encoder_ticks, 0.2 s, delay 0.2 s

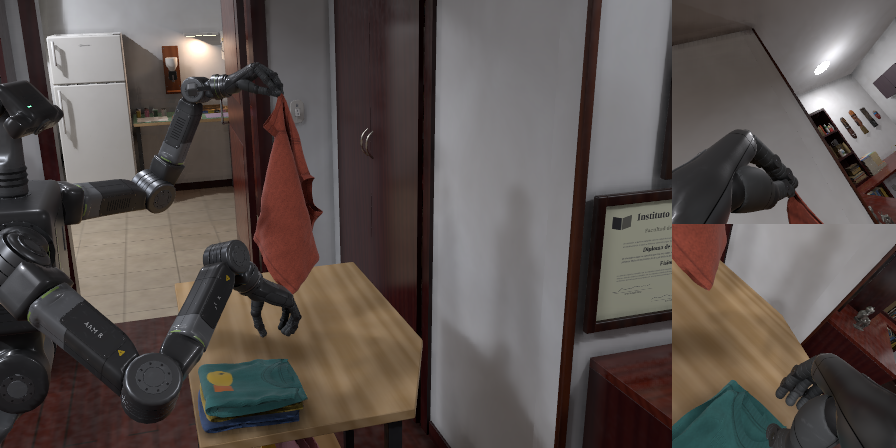R joints 48 34 -41 113 41 -87 40, 492 -129 173, -2 10 -99, 98 22 0, 29, tips 15 25 124, 22 69 125, 4 69 125, -12 69 121, -28 71 109. L joints 79 37 -14 86 69 -57 -1, 606 256 632, 72 -48 -49, -46 19 -87, 0, tips 14 -45 125, 22 -50 125, 8 -52 127, -12 -47 122, -27 -49 109. Torso joints 310. Base. Camera 242 -1498 834, 27 92 -30, 96 -29 -3
2589,2440,1580,3334,2514,1059,2503,29,15,25,124,22,69,125,4,69,125,-12,69,121,-28,71,109,2945,2465,1891,3021,2828,1398,2038,0,14,-45,125,22,-50,125,8,-52,127,-12,-47,122,-27,-49,109,310,0,0,2048

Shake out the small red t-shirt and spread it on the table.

2589,2440,1581,3334,2514,1059,2503,29,15,25,124,22,69,126,4,69,126,-12,69,122,-28,72,109,2945,2465,1891,3021,2828,1398,2038,0,21,-86,100,18,-25,112,5,-37,119,-12,-47,122,-27,-49,109,310,4,111,2041
